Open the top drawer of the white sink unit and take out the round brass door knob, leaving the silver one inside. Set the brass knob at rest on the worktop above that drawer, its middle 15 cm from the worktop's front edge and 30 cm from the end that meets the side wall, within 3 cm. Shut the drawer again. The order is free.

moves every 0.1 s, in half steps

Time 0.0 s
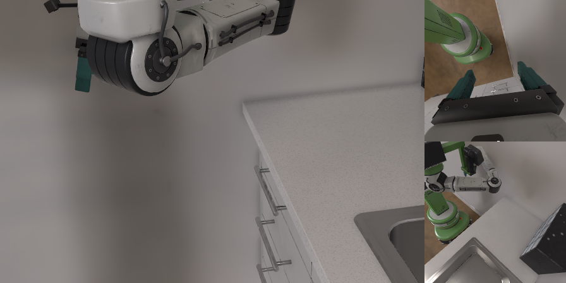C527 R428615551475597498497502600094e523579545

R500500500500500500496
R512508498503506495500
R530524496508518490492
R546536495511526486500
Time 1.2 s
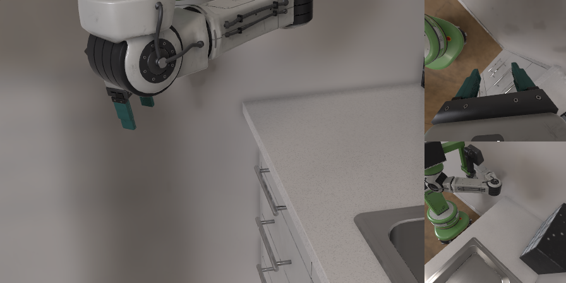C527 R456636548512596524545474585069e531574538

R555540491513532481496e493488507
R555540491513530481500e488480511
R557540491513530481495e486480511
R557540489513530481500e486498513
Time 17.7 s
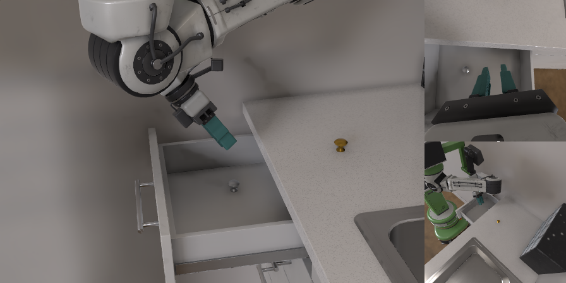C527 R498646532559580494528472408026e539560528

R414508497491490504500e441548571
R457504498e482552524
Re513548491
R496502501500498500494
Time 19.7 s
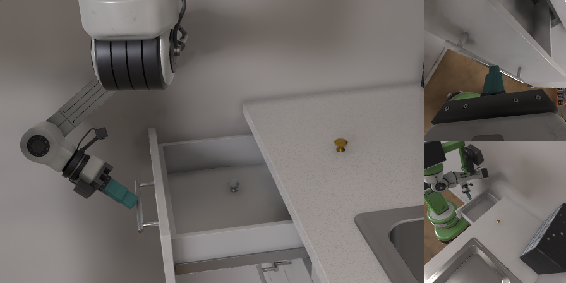C527 R450679531577563490544436437000e467595561

R567500509
R588500513502500498500
R603500516
R607500515e594478490
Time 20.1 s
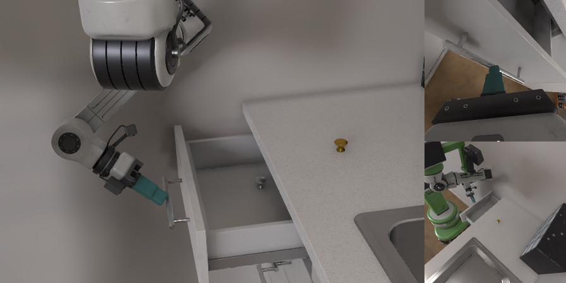C527 R467679534577563491544436437000e480591561

R611500517500500498500e600480482
R609500517e605486473
R609500517e607488464
R609500517e606490457
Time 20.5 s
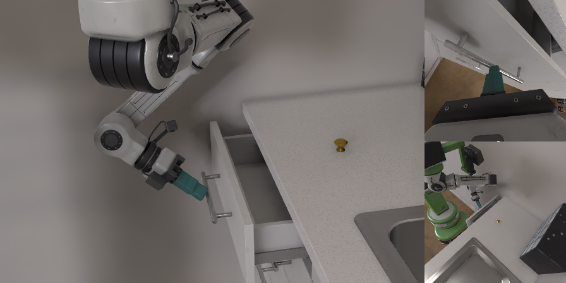C527 R489679537578562490544436437000e502588556

R609500517e604486451
R607500517502500498500e592482451
R595500516e568478460
R578500513e547476470
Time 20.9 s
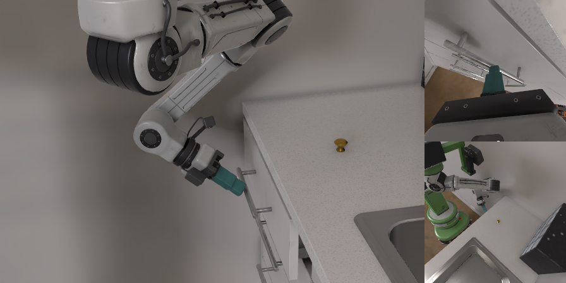C527 R509679540578562490543435437000e520584546

R555500509e532484477
R538500507e522486486
R528500507
R525500505
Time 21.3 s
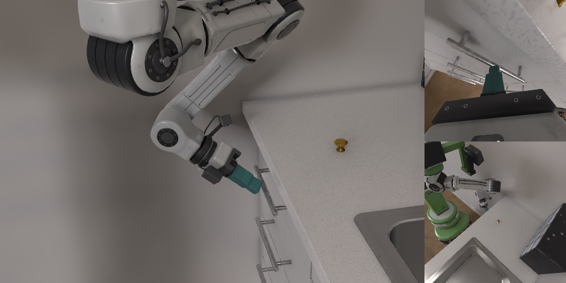C527 R517679541578561491543435437000e525581543

R515498501
hold
R504500499
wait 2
R487488498500500498516
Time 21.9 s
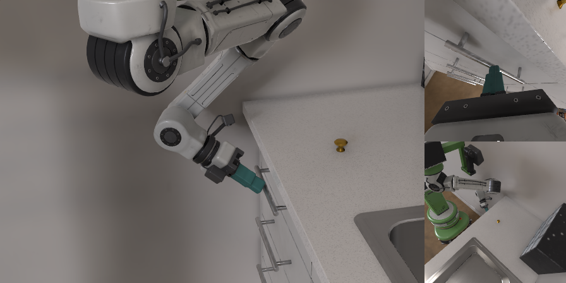C527 R518679541578562491543436437000e526580542

R471476496500500498540e496504503
R447464492500500500540e495510503
R439458490500502500540e489508508
R435454490500500500540e484510511
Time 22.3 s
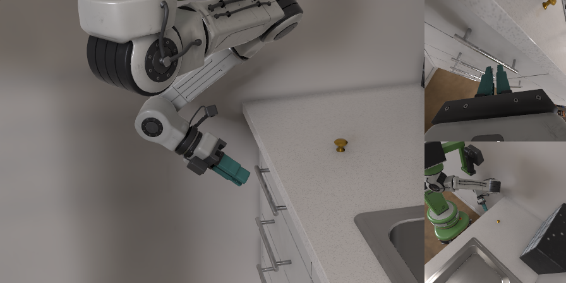C527 R507671540578561490543435437016e525581543

R439456492500500500540e480512512
R449464492500500500540e482510512
R462474495500500498540e489518506
R481486496500500498540e498516500
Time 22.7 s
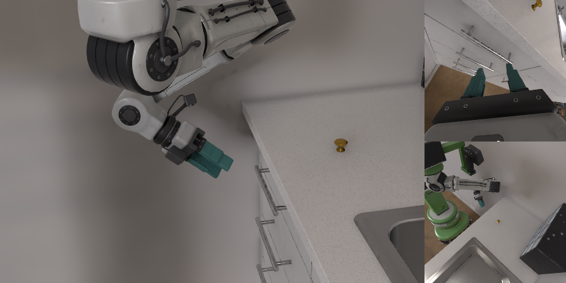C527 R498664538579561491543435437052e521583545

R495494497500500500532
R500498500
hold
hold
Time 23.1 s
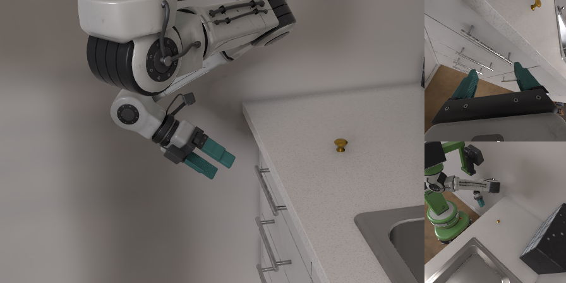C527 R498664538578561491543435437080e522584545

hold
hold
hold
hold
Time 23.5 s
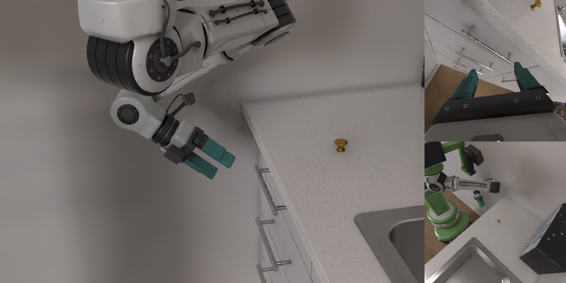C527 R498664538578561491543435437080e522584545

hold
hold
hold
hold
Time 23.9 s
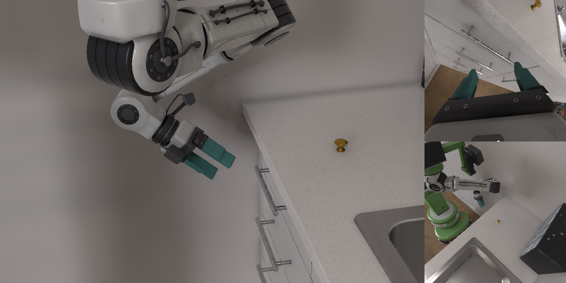C527 R498664538578561491543435437080e522584545

done
